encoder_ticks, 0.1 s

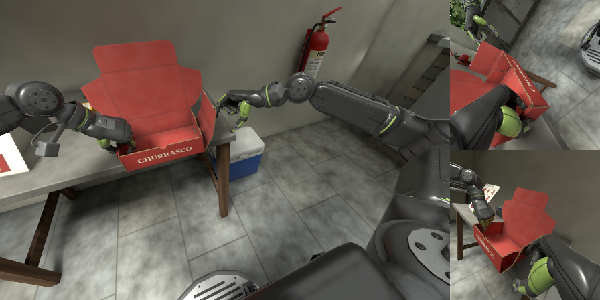R joints 73 71 -65 112 102 -39 11, 492 -190 112, 9 52 -85, 84 42 35, 34, tips 15 13 124, 15 81 125, 6 43 74, -10 40 66, -21 39 60. L joints 103 38 -101 88 111 -59 -53, 541 120 52, 27 16 -95, 3 98 17, 5, tips 16 -34 124, 15 -63 125, 7 -45 63, -10 -43 56, -22 -42 50. Torso joints 235. Base. Camera 96 -32 425, 65 -26 -72, -38 -93 0
2879,2856,1305,3319,3205,1604,2175,34,15,13,124,15,81,125,6,43,74,-10,40,66,-21,39,60,3219,2478,901,3044,3314,1377,1444,5,16,-34,124,15,-63,125,7,-45,63,-10,-43,56,-22,-42,50,235,0,0,2048

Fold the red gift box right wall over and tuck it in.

2910,2783,1302,3282,3241,1571,2011,35,15,13,124,15,82,125,6,43,74,-10,40,66,-21,39,60,3220,2478,901,3044,3314,1375,1445,0,17,-50,119,18,-48,120,7,-45,63,-10,-43,56,-22,-42,50,234,0,0,2048
